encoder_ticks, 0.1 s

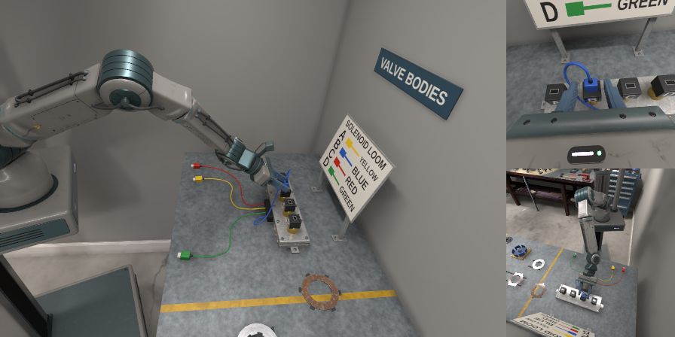R joints 33 59 29 90 37 -28 -52, 781 -197 104, 76 -29 -58, -36 -93 0, 44. Torso joints 578. Base. Camera 315 -763 684, 41 69 -59, 88 -46 8
2418,2717,2372,3069,2474,1725,1460,44,578,0,0,2048

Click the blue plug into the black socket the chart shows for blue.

2418,2716,2371,3070,2477,1726,1459,44,578,0,0,2048
